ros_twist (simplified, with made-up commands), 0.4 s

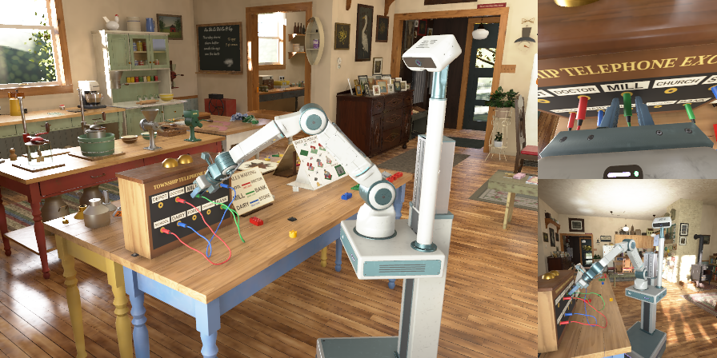R 754 -105 208, 57 -47 -67, -63 -77 0, 28. Base. Camera 508 1581 746, -2 -96 -27, -100 3 -1

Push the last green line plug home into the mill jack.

twist: {linear: {x: -0.021, y: 0.014, z: 0.022}, angular: {x: 0.00, y: 0.00, z: -0.02}}
gripper: {position: 0.028}
cmd_vel: {linear: {x: 0.000, y: 0.000}, angular: {z: 0.000}}
